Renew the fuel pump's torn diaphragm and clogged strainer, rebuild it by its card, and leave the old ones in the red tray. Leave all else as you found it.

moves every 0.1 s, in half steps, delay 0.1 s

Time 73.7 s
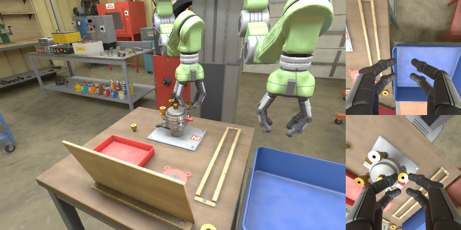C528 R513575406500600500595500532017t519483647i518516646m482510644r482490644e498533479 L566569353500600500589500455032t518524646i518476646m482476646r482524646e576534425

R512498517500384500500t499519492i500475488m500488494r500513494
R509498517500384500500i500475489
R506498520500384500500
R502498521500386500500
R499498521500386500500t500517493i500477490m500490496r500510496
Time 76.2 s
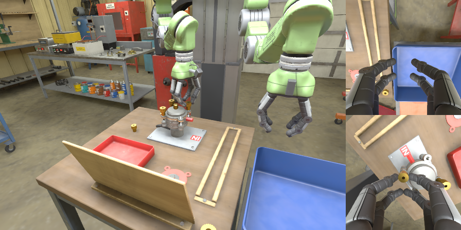C528 R510575415500600500411501455020t518483647i518519647m482507643r482492644e495525489 L566569353500600500589500455032t518524646i518476646m482476646r482524646e576534425

R517498505500616500500t500496500i500503500m500504500r500496500
R517500499500618500500t500498500
R517500497500618500500i500501500m500506502r500494501
R515498492500616500500i500499500m500507503r500493502
R512498490500616500500m500507502
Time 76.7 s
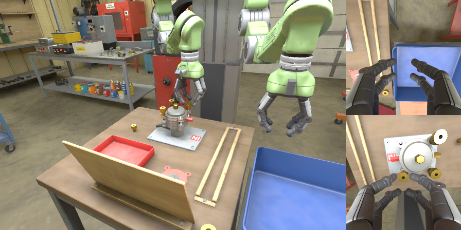C528 R514575414500600500419500559026t518479647i518521647m482513644r482486644e496532487 L566569353500600500589500455032t518524646i518476646m482476646r482524646e576534425

R508498486500616500500m500505502r500495502
R505498486500616500500m500504501e505508480
R501500484500618500500e504500481
R497500486500618500500e502500483
R492498488500616500500e501502484
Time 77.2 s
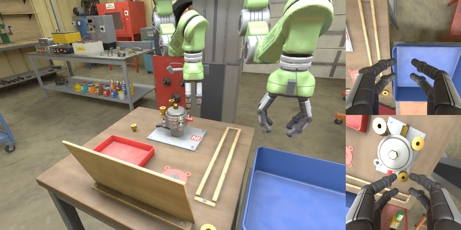C528 R516575410500600500517500599025t518479647i518520647m482520646r482480646e498535482 L566569353500600500589500455032t518524646i518476646m482476646r482524646e576534425

R490498488500616500500e500502486
R488498489500616500500e498500490
R486500492500616500500e497498492
R481500496500618500500e496500496
R483500501500610500500e496502499
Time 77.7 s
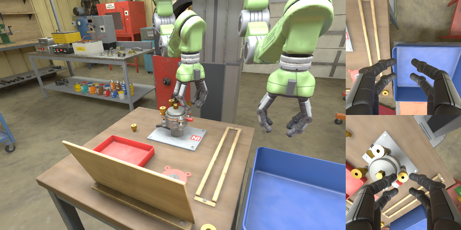C528 R513575406500600500595500530025t518479647i518520647m482520646r482480646e498535478 L566569353500600500589500455032t518524646i518476646m482476646r482524646e576534425

R489498503500568500500e497502500
R494498503500524500500e499500501
hold
hold
R500500503500494500500t500504499i500496499m500498500r500503500
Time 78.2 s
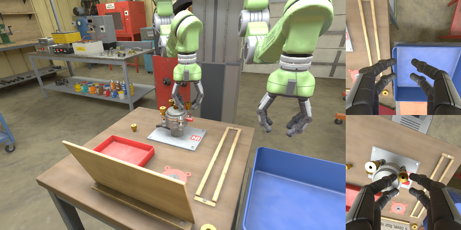C528 R511575406500600500599500488025t518479647i518520647m482520646r482480646e497535478 L566569353500600500589500455032t518524646i518476646m482476646r482524646e576534425

R503500503500490500500t500506499i500494499m500495500r500505500
R503500503499488499500i500495500
R503498503499480499500t500501500i500499500m500499500r500501500
R507498504500444500500t500507498i500491497m500492497r500508497
R514500505499406501500t500513495i500481492m500484493r500517493
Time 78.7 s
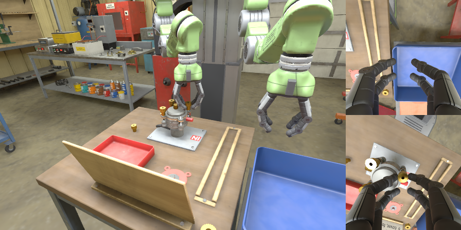C528 R512575406501600500600499504019t518482647i518518647m482516646r482484646e497535479 L566569353500600500589500455032t518524646i518476646m482476646r482524646e576534425

R517500508499388501500t500517492i500475488m500479490r500522489
R515498511500386500500r500516492
R513498515500384500500t500518493i500475489m500487494r500513494
R511498518499384499500t500518493
R506498520500384500500
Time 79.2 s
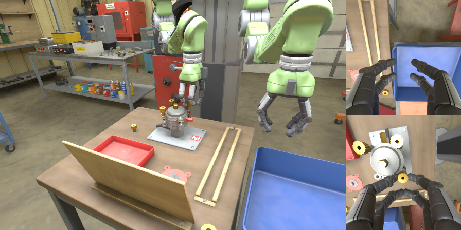C528 R516575409500600500546500589016t519484646i518516646m482506642r482495642e498530481 L566569353500600500589500455032t518524646i518476646m482476646r482524646e576534425

R504498520500386500500
R499498518500386500500t500516493i500477490m500489495r500511495
R495498520500384500500t500515494i500479491m500491496r500509496e495492517
R492498517500384500500t499513495i500481492m500493497r500507497e495502514
R488500516500384500500t499512496i500482493m500494498r500506498e496504513
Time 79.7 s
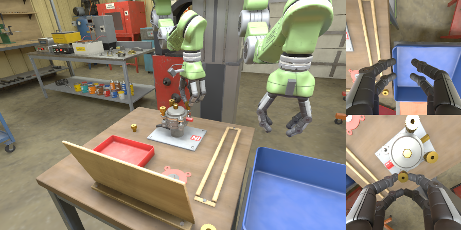C528 R515575413500600500443500582016t519484647i518516647m482506643r482495643e497526486 L566569353500600500589500455032t518524646i518476646m482476646r482524646e576534425

R486500512500384500500t499511496i500484493m500495498r500504498e495504512
R485500510500386500500t500510496i500485494m500497498r500503498e496504507
R483500506500386500500t500508497i500486495m500498499r500502499e496500504
R482500502500384500500t500507497i500488496m500499500r500501500e496498502
R483500498500382500500e497496497
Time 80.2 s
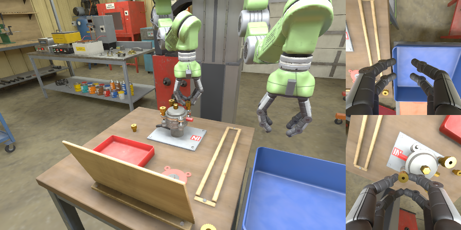C528 R511575415500600500401500487017t518484647i518517647m482507643r482494643e495527489 L566569353500600500589500455032t518524646i518476646m482476646r482524646e576534425

R484500496500392500500t500508497i500487495
R491500497500432500500r500502499e499478499 Le499502499
hold
hold
hold
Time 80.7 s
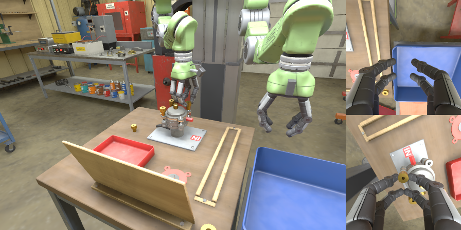C528 R509575414500600500427500431017t518484647i518517647m482508644r482494644e495524489 L566569353500600500589500455032t518524646i518476646m482476646r482524646e576534425

R500500503500504500500t500507498i500489497m500498499
R502500504500514500500t500502499i500496499m500499500r500501500e501512499
R507500507500554500500t500499500i500501500m500501500r500499500
R513498509500594500500t500499500i500501500m500502500r500498500
R517498508500612500500t500498500i500502500m500502500r500498500
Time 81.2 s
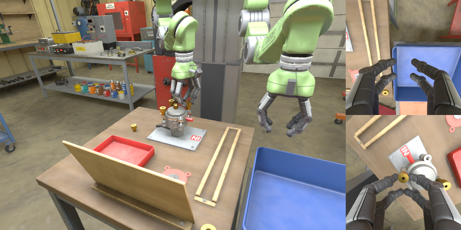C528 R510575415500600500411500455019t518483647i518518647m482508644r482493644e495526489 L566569353500600500589500455032t518524646i518476646m482476646r482524646e576534425

R517498505500616500500t500498500i500502500m500503500r500497500
R517500499500618500500t500497499i500503499m500504500r500496500
R517500497500618500500t500498500i500502500m500506501r500494501
R515498492500618500500i500500499m500507502r500492502
R512498490500616500500i500499500m500506502r500492502
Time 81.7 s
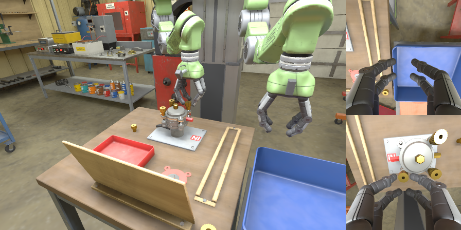C528 R514575414500600500420500559026t518479646i518521647m482514644r482488644e496532487 L566569353500600500589500455032t518524646i518476646m482476646r482524646e576534425

R509498487500616500500m500505502r500494502
R505498486500618500500r500496501e505506480
R501498484499616499500m500502501e502500483
R497500486499616499500e502500483
R494500486501618499500m500501500e501498484
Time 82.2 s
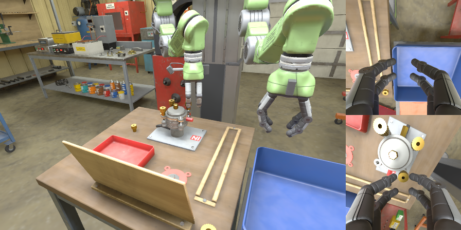C528 R516575410500600499516501599025t518479647i518520647m482519647r482480646e498535482 L566569353500600500589500455032t518524646i518476646m482476646r482524646e576534425

R490498488501618499500e501498484
R485498489500618500500e498500487
R484500493500616500500e497500492
R484498496500616500500e496500496
R483498501500610500500e496500499
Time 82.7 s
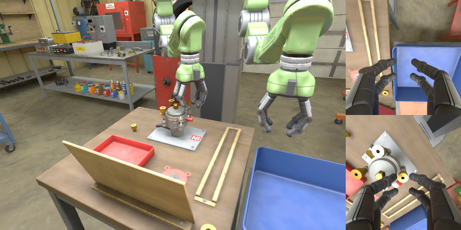C528 R513575406500600500595500530025t518479647i518520647m482520646r482480646e498535479 L566569353500600500589500455032t518524646i518476646m482476646r482524646e576534425

R487500502500568500500
R496500502500524500500
hold
hold
R500498503499496501500t500503500i500497500m500497500r500502500
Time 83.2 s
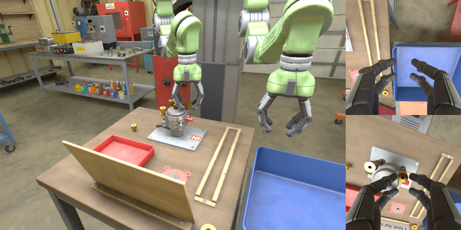C528 R511575406500600500599500488025t518479647i518520647m482520646r482480646e497535478 L566569353500600500589500455032t518524646i518476646m482476646r482524646e576534425

R500498503499492501500t500505500i500495500m500495500r500504500
R502498504500488500500t500505500i500495500
R502500504500480500500t500501500i500499500m500499500r500501500
R509500505500444500500t500507497i500491496m500492497r500508497
R514500505500406500500t500513494i500482492m500484493r500516493
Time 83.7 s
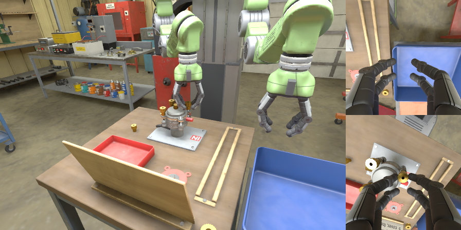C528 R512575406500600500599500512019t518482647i518517647m482515646r482484646e497534479 L566569353500600500589500455032t518524646i518476646m482476646r482524646e576534425

R514498508500388500500t500518492i500475488m500478489r500522490
R515498511500384500500i500476489m500484492r500516492
R513498515499384499500t500518493i500475489m500487494
R511496518499386499500r500512495
R508498518500386500500
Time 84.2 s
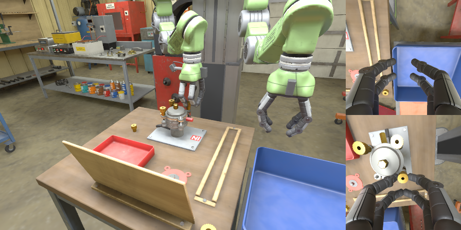C528 R515575409500600500546500589016t519484646i518516646m482505642r482494642e498531481 L566569353500600500589500455032t518524646i518476646m482476646r482524646e576534425

R504498520500384500500
R499498521500384500500
R495498520500384500500t500516493i500478490m500490495r500510495e495490517
R492498517500384500500t500515494i500479491m500491496r500509496e495500514
R489498517500384500500t499514494i500480492m500492497r500507497e496504513
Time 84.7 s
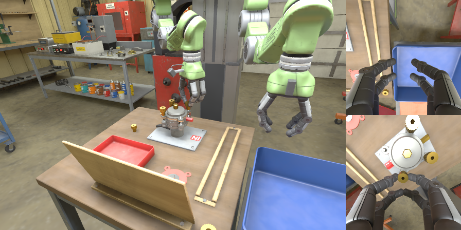C528 R515575413500600500442500582016t519484647i518516646m482505642r482494642e497526486 L566569353500600500589500455032t518524646i518476646m482476646r482524646e576534425

R488498513500386500500i500481492m500493497e496504510
R485500510500386500500t499513495r500506497e496502507
R483498506500384500500t500512495i500482493m500494497e496500504
R483498503500384500500r500505497e497500500
R483500498499386501500e499496499
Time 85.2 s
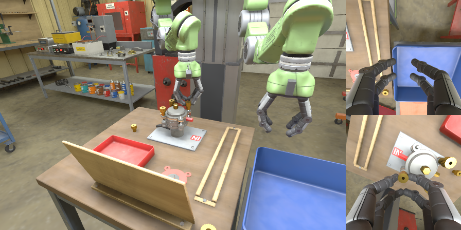C528 R511575415500600500401500487017t518484646i518517647m482506643r482494643e495527489 L566569353500600500589500455032t518524646i518476646m482476646r482524646e576534425

R484498496499392501500i500483493r500505498e499480499 Le499502499
R490488499500436500500i500482492r500506497e499474499 Le499504499
R497478503500484500500t500513495i500480492m500493497r500507497e500484497 Le499504499
R500468506500518500500e501500496
R499460510500538500500r500508497e501508496
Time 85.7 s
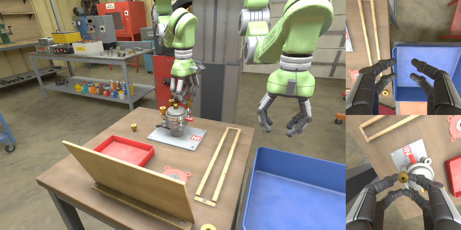C528 R509571414500600500422500437016t518484647i518516646m482505643r482493643e495523489 L566569353500600500589500455032t518524646i518476646m482476646r482524646e576534425

R485464525500556500500e498508511
R469472542500570500500i500481492r500507497
R450482560500582500500t500512495i500482493m500494497r500506497
R435492570500592500500i500483493
R428496575503598500500m500495498r500505498
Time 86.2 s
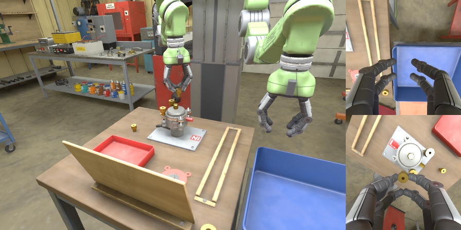C528 R501564424500600499400500491016t518484647i518516646m482506643r482494643e493525496 L566569353500600500589500455032t518524646i518476646m482476646r482524646e576534425

R429496573503598500500
R430502566501596501500
R434514559501590501500
R446536549501572501500
R460560537503554500500
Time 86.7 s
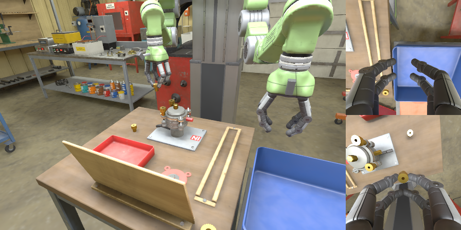C528 R482566441501600499429501570016t518484647i518516646m482506643r482493643e494529512 L566569353500600500589500455032t518524646i518476646m482476646r482524646e576534425

R474578522501534501500
R486586512501518501500
R495588506
R500584503
R500576503
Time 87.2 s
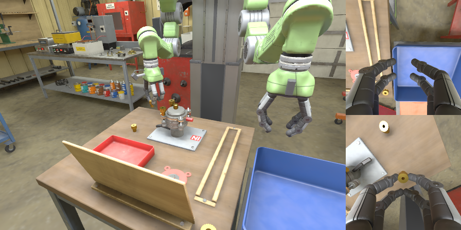C528 R477590445500600500446500584016t518484647i518516646m482506643r482493643e496544517 L566569353500600500589500455032t518524646i518476646m482476646r482524646e576534425

R500566503
R501546501
R501526501
R500510503
Rt500511496i500484494r500504498
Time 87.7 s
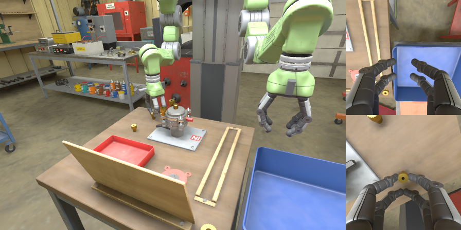C528 R477602445500600500446500584016t518484647i518516646m482506643r482493643e496547519 L566569353500600500589500455032t518524646i518476646m482476646r482524646e576534425

hold
hold
Rt500506498i500492497m500498499r500502499 L492498509500508500500
Rt500501500i500499500m500500501r500501500e500502500 L481498518500518500500e495488517
Rt500499500i500501500m500501500r500499500 L464498532500534500500
Rt500498500i500501500m500502500r500498500 L446496549500552500500
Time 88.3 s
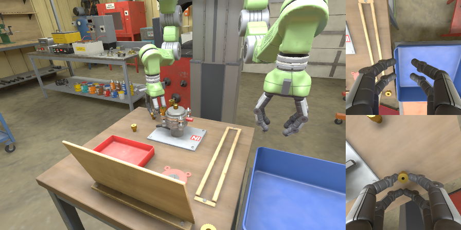C528 R477602445500600500446500584018t518483647i518517647m482506643r482493643e496548519 L564569355500600500586500449032t518524646i518476646m482476646r482524646e575533426

Ri500502500m500502500r500498500 L430496566500570500500
R500498503t500498500i500502500m500503500r500497500 L416496581500584500500
R500486503t500494500i500507500m500512502r500489502 L410496588500592500500
R499472501500502500500i500505499m500513502r500488502 L410496591501596501500
R496458499500510500500t500497499m500512502r500489502 L413496594501598501500
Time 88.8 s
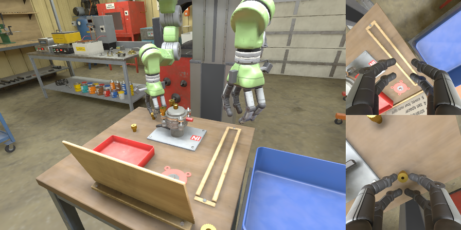C528 R477600445500600500446500584028t518478647i518522647m482514645r482486644e496547519 L542568375501600499526499403032t518524646i518476646m482476646r482524646e572531443

R491450495500524500500i500501500r500493502 L413496594501598501500
R481456485500550500500m500504501 L415496593501598501500
R471468478500574500500 L420496592501598501500
R464474474500588500500r500499500 L421498590503598500500
R459478473500594500500r500499500 L422498589503596500500
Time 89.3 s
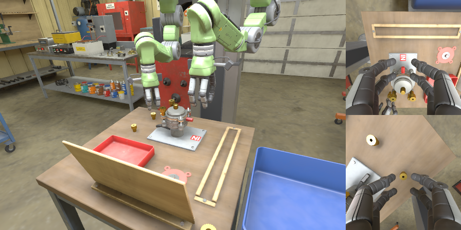C528 R473590442500600500479500598032t518476646i518524647m482523646r482477646e495546513 L520567397500600499445499416032t518524646i518476646m482476646r482524646e572528450

R459482473500596500500m500501500 L428496583501594501500
R462482473500596500500 L433496577501590501500
R462482473500596500500 L444496566501576501500e476500502
R462482473500596500500 L455496551501560501500
R462482473500596500500 L470498535501542501500
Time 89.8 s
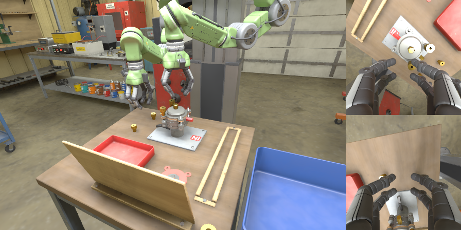C528 R462585434500600500565500576032t518476646i518524647m482524646r482476646e491548501 L501567418501600499401501485032t518524646i518476646m482476646r482524646e567525452

R462480473500596500500 L484498520501524501500
R462482473500594500500 L495498509501510501500
R464480474500594500500 L500498503
R468482478500584500500
R472486480500570500500
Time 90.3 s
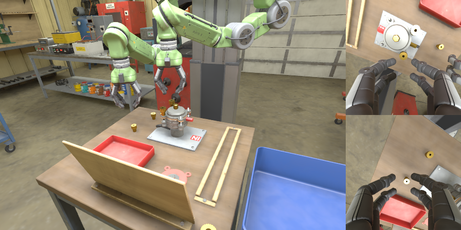C528 R451580426501600500600499496032t518476646i518524647m482524646r482476646e485545489 L496566423501600500400501507032t518524646i518476646m482476646r482524646e565525452

R481490485499550501500
R490492493500532503500
R496496499500516500500
R501498501500504500500
hold
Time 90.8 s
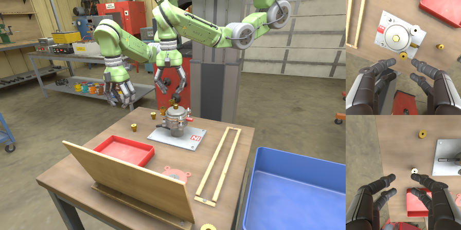C528 R446578422500600500589500455032t518476646i518524647m482524646r482476646e482543485 L496566423500600500400500507032t518524646i518476646m482476646r482524646e565525452

hold
Re506460508
hold
R503498500
hold
hold
L503500500
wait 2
L501510501
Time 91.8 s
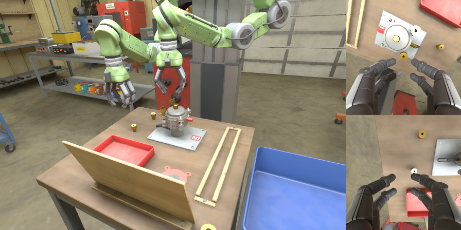C528 R446578422500600500589500455032t518476646i518524647m482524646r482476646e482543485 L497567423500600500400500507032t518524646i518476646m482476646r482524646e565525452

L503522500
L503534500
L501542501
L501536501
L501522501
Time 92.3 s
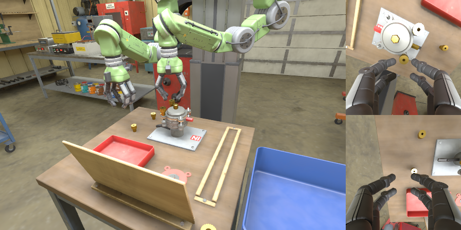C528 R446578422500600500589500455032t518476646i518524647m482524646r482476646e482543485 L497574423501600500400501507032t518524646i518476646m482476646r482524646e565529452

hold
L501502501
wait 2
Lt500497500i500502500m500502500r500498500
L501498501499502501500t500495500i500504500m500504500r500496500
Li500504500m500504500r500496500
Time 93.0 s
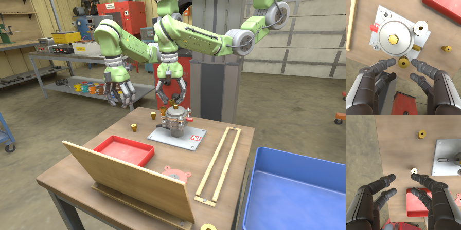C528 R446578422500600500589500455032t518476646i518524647m482524646r482476646e482543485 L496577423500600500400500507030t518523646i518477646m482477646r482523646e566531453

Lt500495500i500504500m500504500r500496500
Lt500495500i500504500m500504500r500496500
L503500500500496500500i500504500m500504500r500496500
L500500500500484500500t500499500i500502500m500502500r500499500
L497500500500468500500t500485493i500520491m500520491r500480491
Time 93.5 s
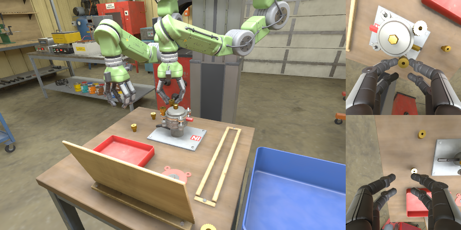C528 R446578422500600500589500455032t518476646i518524647m482524646r482476646e482543485 L496577423500600500400500505019t518517647i518482647m482483646r482517646e566531452

L494500500501448501500t500472485i500538478m500536478r500463478
L492498500501432501500t500467480i500543471m500539473r500460473
L491498497500426500500t501470483i500540475m500527482r500472482
L491498497500424500500t501472484i500537477m500525484r500476484
L493498496500422500500t501474486i500536479m500523486r500477486
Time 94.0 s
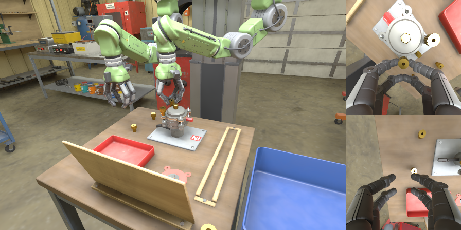C528 R446578422500600500589500455032t518476646i518524647m482524646r482476646e482543485 L494577422500600500409500458015t517515646i518484645m482495641r482504641e563534451

L494498495500426500500t501475487i500534480m500522487r500478487
L497498497500454500500i500534481r500479487
Lt500476488i500533482m500521488r500479488
L503498503500498500500
Li500532482m500520488r500480488
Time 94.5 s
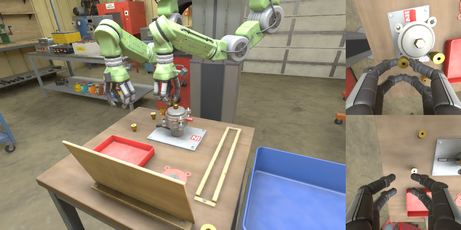C528 R446578422500600500589500455032t518476646i518524647m482524646r482476646e482543485 L492577421500600500440500420015t519515646i518484645m482495641r482505641e561536450

L503496503500498500500t500479490i500529485m500517491r500483491
L501492501500490500500t500482491i500525488m500513493r500487493
L501488499500476500500t500484493i500522490m500511495r500490495
L498488493500440500500t500485494i500519492m500508496r500492496e493494496
L498486487499404501500t500486494i500517492m500507497r500493497e490492493
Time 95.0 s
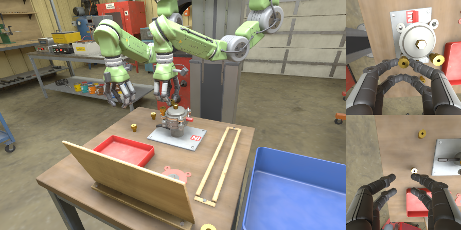C528 R446578422500600500589500455032t518476646i518524647m482524646r482476646e482543485 L492577420500600501453501412016t518516646i518484646m482494642r482505642e560536450

L501488484497386500500t500487494i500516493m500506497r500494497e491492492
L502492483500384500500t500487495i500515494m500505498r500495498e491496492
L507490484500384500500r500496498e496496493
L509490487500392500500i500514494m500504498e498498496
L507494493500434500500t500488495e498498496
